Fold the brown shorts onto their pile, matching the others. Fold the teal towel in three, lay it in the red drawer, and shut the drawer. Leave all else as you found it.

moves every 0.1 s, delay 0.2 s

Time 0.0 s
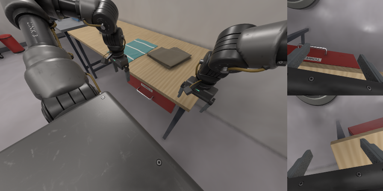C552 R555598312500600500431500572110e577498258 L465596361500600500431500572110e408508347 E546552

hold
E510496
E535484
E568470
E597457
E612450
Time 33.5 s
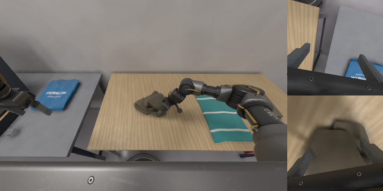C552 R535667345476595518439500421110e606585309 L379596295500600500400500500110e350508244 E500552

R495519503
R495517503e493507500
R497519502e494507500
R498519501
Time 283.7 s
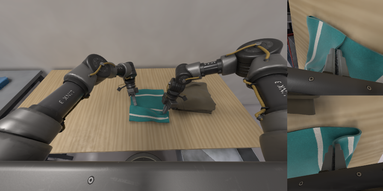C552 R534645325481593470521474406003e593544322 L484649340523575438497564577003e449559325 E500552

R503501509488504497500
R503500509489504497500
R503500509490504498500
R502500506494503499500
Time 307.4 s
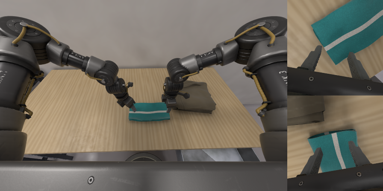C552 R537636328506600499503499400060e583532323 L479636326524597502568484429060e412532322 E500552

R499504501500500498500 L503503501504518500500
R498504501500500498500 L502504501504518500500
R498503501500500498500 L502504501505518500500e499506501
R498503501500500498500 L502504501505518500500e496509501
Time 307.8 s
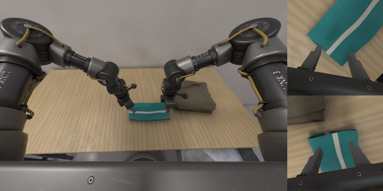C552 R536638329509600500503500400060e579533324 L479637327525597502546490412060e413533323 E500552

R498503501500500498500 L502504501504518500500
R498503502500500498500 L502504502504518500500
R499504502500500498500 L502504501504518500500
R499505501500500498500 L502505501504517500500
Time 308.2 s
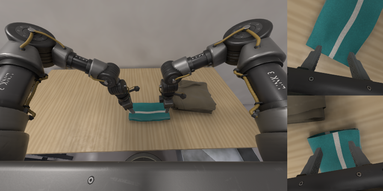C552 R535639329512599500503500400060e576533325 L480639327525597501520496402060e413535323 E500552

R499511500 L501511501503510500500
R499517500 L500517500
R500513500 L500513500
hold
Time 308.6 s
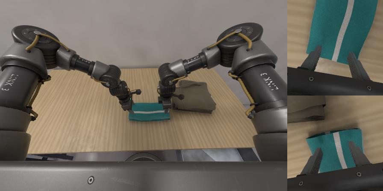C552 R535644330513599500503499400060e573537326 L481644328525597501504500400060e414539324 E500552

L500500500
hold
hold
hold
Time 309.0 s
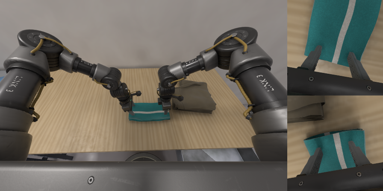C552 R535645330513599500503499400060e573538326 L481645328525597501504500400060e414540324 E500552

R500502500 L500501500
R500504500 L500503500
R500505500 L500505500
R500505500500499499500 L500506500e495511500
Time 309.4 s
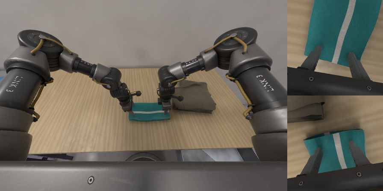C552 R535646330513599500503500400060e573539326 L481646328525597501504500400060e414540324 E500552

R500506500e495501501 L500506500500501499500
R500506500 L500505500
R500505500501500500500 L500505500500500500500e497508500
R500506500 L500506499e498509500
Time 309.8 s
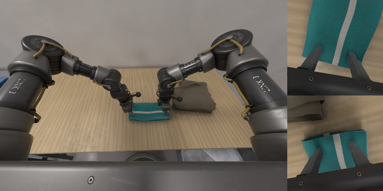C552 R535649330514599500504499400060e572541326 L481649328526597501504500400060e413544324 E500552

R500505500e501509500 L500505500
Re502508500 L500504500
hold
R500501500 L500500500
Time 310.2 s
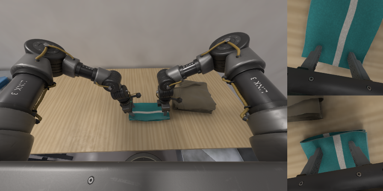C552 R535649330514599501504500400060e572542327 L481649328526597501504500400060e412546324 E500552

R500501500
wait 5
R500502500 L500502500
hold
R500502500 L501503500
R501503500500500500490 L501502500500500500490
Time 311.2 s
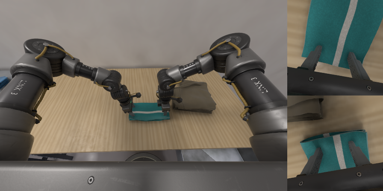C552 R535650330514599501504500400060e572543327 L481649328526597501504500400060e412546324 E500552

R501503500500500500490 L500502500500500500490
R500502500500500500490 L500503500500500500490
R500502500500500500493 L500503500500500500494
hold
R500503500
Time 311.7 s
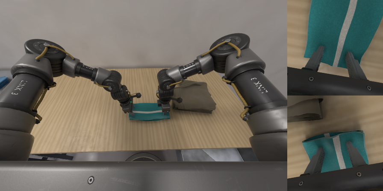C552 R535650330514599501504500400045e572543327 L481650328526597501504500400050e412546324 E500552

hold
hold
R501503501500500500490 L501503501500500500490
R501503501500500500490 L501503501499500500490
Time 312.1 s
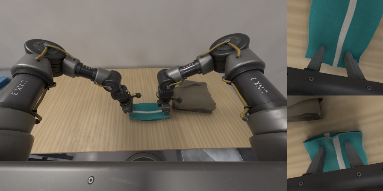C552 R535650330514599501504501400045e572543327 L481650328526597501504500400045e412546324 E500552

R500502500500500500493 L500503500499500500492
R501503500
hold
L500503500500500500504
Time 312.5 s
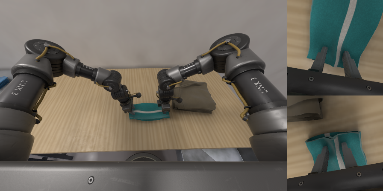C552 R535650330514599501504501400030e572543327 L481650328526597501504500400035e413546324 E500552

hold
hold
R500503501499500500490 L500503500500500500490
R500503501499500500490 L500503500500500500490
R501503500500500500490 L500503499499500500490
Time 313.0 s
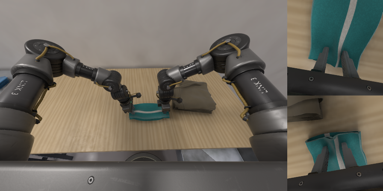C552 R535650330514599501504500400030e573543327 L481650328526596502504501400030e412546324 E500552

L500503499499500500490
R501503500500501500490 L500503500499500500490
R501502500500501500490
R500500501500500500500 L500500500500500500500
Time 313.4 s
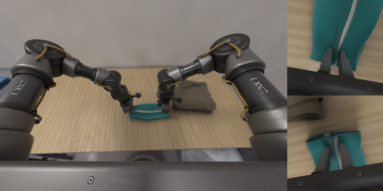C552 R535650330514599501504501400014e573543327 L481649328527596501503500400014e412546324 E500552

hold
hold
L500502500
R500502500500500500503
R500502500500500500493 L500502500500500500493
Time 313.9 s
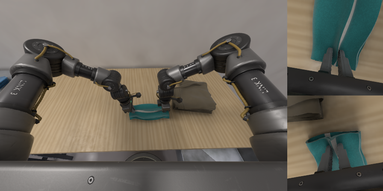C552 R535650330514599501504501400014e573543327 L481649328527596501503500400014e412546324 E500552

R500501500500500500493 L500502500500500500493
R500501500500500500492 L500502500500500500493
R501502500500500500495 L500502500499500500495
R501502500500500500495 L499502499499500500495
R501501500500500500495 L499502499500500500495
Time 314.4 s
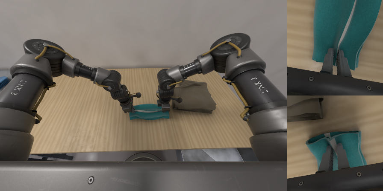C552 R535650330514599501504501400011e573543326 L481649328527596501503501400009e412546324 E500552

hold
hold
hold
hold
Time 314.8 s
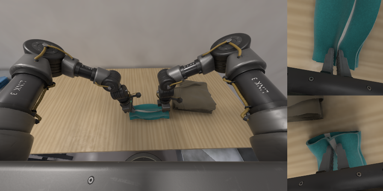C552 R535650330513599501504501400010e573543326 L481649328527596501503501400009e412546324 E500552

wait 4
R500497500 L500497500
R500492500 L500492500
R500489500 L501490500
R500487499 L501488499
R500482500 L501482499
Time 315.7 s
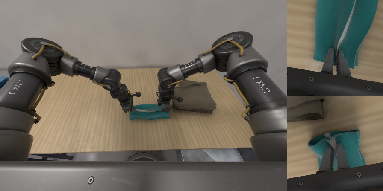C552 R535647330514599501504501400010e573540326 L481646328527596501503500400008e412544324 E500552

R500476500 L500475500
R499472499 L500472500
R500472500 L500472500
R500473500e501477495 L500473500
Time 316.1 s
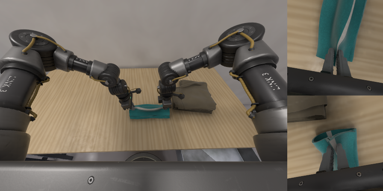C552 R535637330514599502504501400010e575533325 L482636328527596501503500400008e410537323 E500552

R500474500 L501473500
R500473500 L500473500
R500473500 L500473500e500477494
R500472500 L501472500
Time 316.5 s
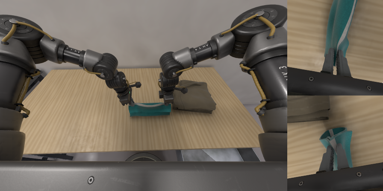C552 R535625330514599502504501400010e576524323 L482625328527596501503500400008e409528321 E500552

R500475500 L501475500
R500484500 L500484500
hold
hold
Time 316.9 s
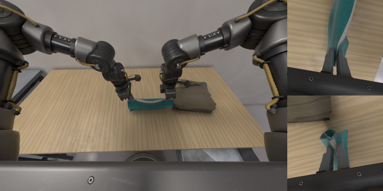C552 R535615330514599502504501400010e578517320 L482615328527596501503500400008e408520318 E500552

hold
hold
hold
hold
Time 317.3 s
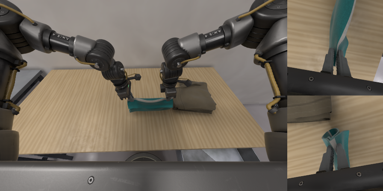C552 R535615330514599501504501400010e578517320 L482615328527596501503500400008e408520318 E500552

L501500500
hold
hold
hold
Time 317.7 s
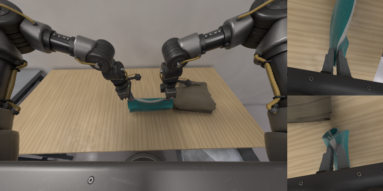C552 R535615330514599501504501400010e578517320 L482615328527596501503500400008e409520318 E500552

hold
hold
hold
hold
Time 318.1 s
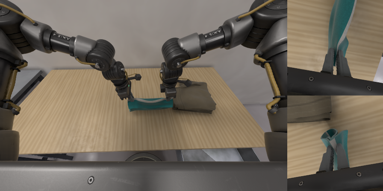C552 R535615330514599501504501400010e578517320 L482615328527596501503500400008e408520318 E500552

hold
hold
hold
hold
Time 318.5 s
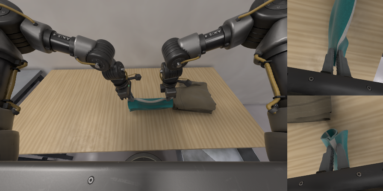C552 R535615330514599501504501400010e578517320 L482615328527596501503500400008e408520318 E500552

hold
hold
R500496490 L500496490
R500492480 L500493480
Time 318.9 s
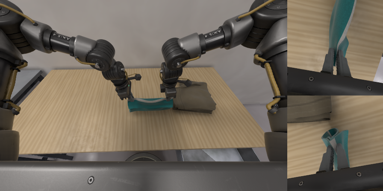C552 R535615330514599501504501400010e578517320 L482615328527596501503500400008e408520318 E500552

R501490476 L501491476
R501491478 L501491478
R501495487499500500500 L501494487
L500499496
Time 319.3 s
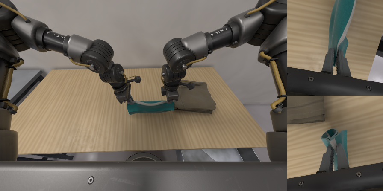C552 R535612321514599502504501400010e579514319 L482611319527596501503501400008e408517317 E500552

hold
hold
R500500499
B500500498
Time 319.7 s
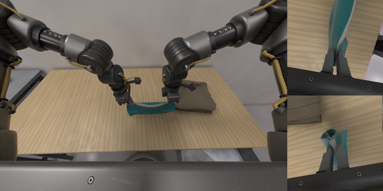C552 R535612320514599501504500400010e579513318 L482611318527596501503500400008e408517317 E500552

B500500492
B500500483
B500500474
L502499500 B500500466
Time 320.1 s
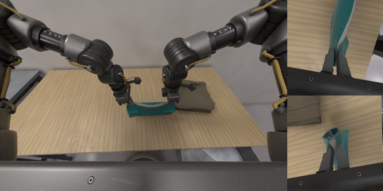C552 R535612320514599501504500400009e579513319 L482611318527596501503500400008e408517317 E500552

B500500459
R501499499e499496498 B500500452
B500500445
R501500500 L501500500 B500500439
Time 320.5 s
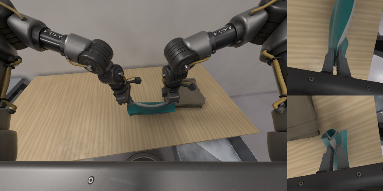C552 R535611320514599501504500400009e579513318 L483611318527596501503500400008e408517317 E500552

L501500500500501501500 B500500434
R501500500500501500500 B500500429
B500500426
B500500422
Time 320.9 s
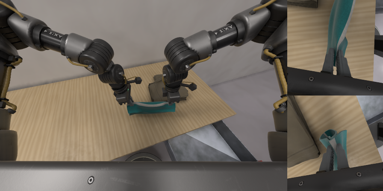C552 R535611320514599501504500400009e579512318 L483611318526596501503500400008e409516317 E500552

L500499499 B500500419
R501500499 B500500419
R501500499 B500500418
B500500418
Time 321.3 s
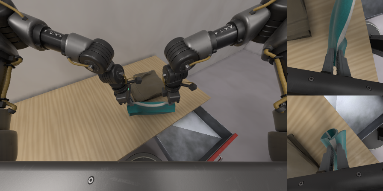C552 R535611320514599501504500400009e579512318 L483611318526596501503500400008e409516317 E500552

B500500420
B500500421
B500500424
B500500428
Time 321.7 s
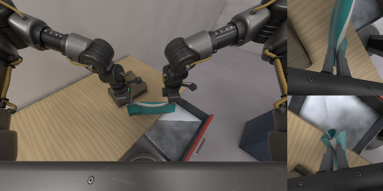C552 R535611320514599501504500400009e579512318 L483611318526597501503500400008e409516317 E500552

B500500434
B500500439
B500500445
R499499500 B500500452
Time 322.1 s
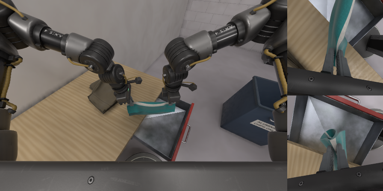C552 R535611320514599501504500400009e579512318 L483611318526597501503500400008e409516317 E500552

B500500458
L499500500 B500500465
R499500500 B500500474
B500500483
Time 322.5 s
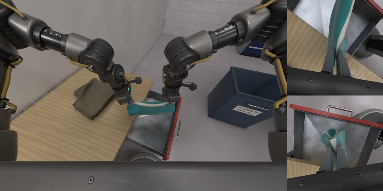C552 R535611320514599501504500400009e579512318 L483611318526597501503500400008e409516317 E500552

R498500500 L498500499 B500500491
L498500499500500499500
hold
hold
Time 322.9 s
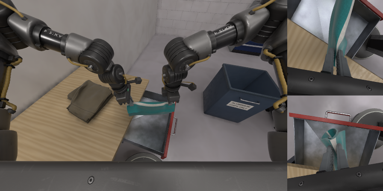C552 R535611320514599501504500400009e578512318 L482611318527596501503500400008e408517317 E500552

hold
hold
hold
hold
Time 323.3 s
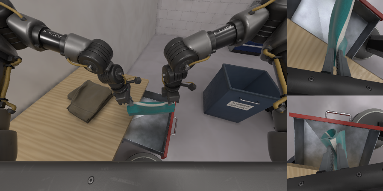C552 R535611320514599501504500400009e578512318 L482611318527596501503500400008e408517317 E500552

hold
R500500507500495500500 L502501497500495500500
R501501514500489500500 L505502494500489500500
R501502517500487500500 L506502493500487501500
R501502517500487500500 L505502494500487501500
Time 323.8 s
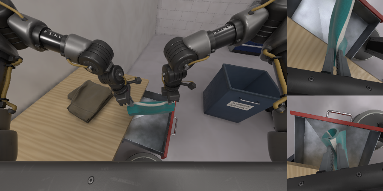C552 R535612323514599502512500401009e579513318 L483611317527596503512500401008e410517317 E500552

R501501517500487500500 L505502494500486500500
R500501517500487500500 L505502493500485500500
R499503517500487500500 L506504494500486500500
R498505516500486500500 L508505495500487500500
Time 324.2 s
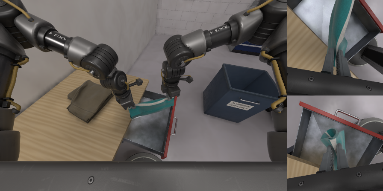C552 R535612331513599504531500405009e579514319 L486612314525597508532500405008e415516318 E500552

R498506516501486500500 L509506495500486500500
R497506516501486500500 L509506494500486500500
R497506515500487500500 L508506494500487500500e524497501
R497506515500487500500 L508506494500486500500
